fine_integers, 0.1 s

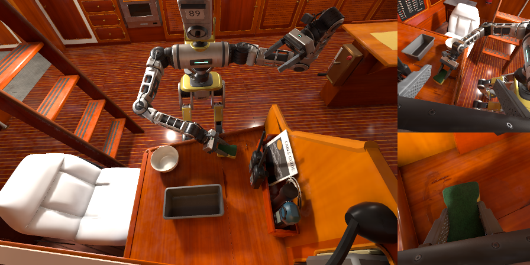R 493 105 819, 20 79 -58, 97 -25 -1, 48. L 340 277 1214, 18 -81 -56, -98 -17 -7, 110. Camera 961 -15 1617, -59 -2 -81, 3 100 -4
49307,10494,81932,-18821,-14479,-9693,4774,33973,27663,121370,17845,-15646,10181,11000

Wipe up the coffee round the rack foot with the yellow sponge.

44811,10517,81634,-19461,-13786,-9843,4570,33978,27675,121374,17853,-15647,10180,11000
